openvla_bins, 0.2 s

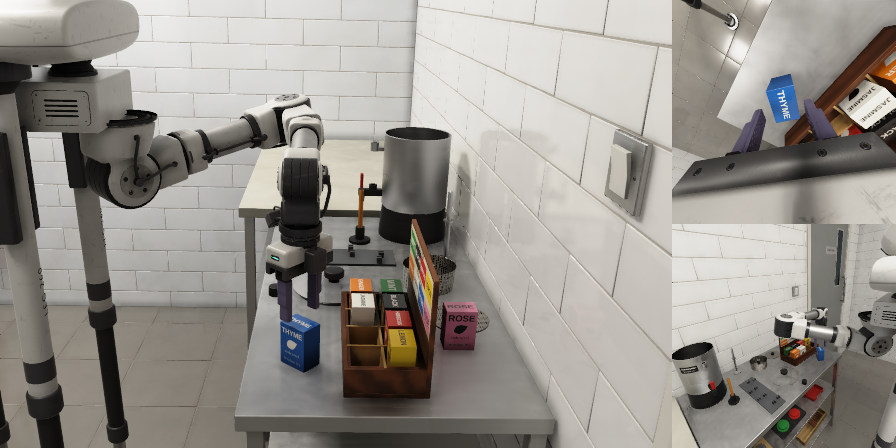R -61 140 1092, -2 94 34, 66 -24 71, 55. Base. Camera 607, 2 -94 -34

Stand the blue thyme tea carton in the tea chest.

128 135 130 128 126 127 120 128 128 128
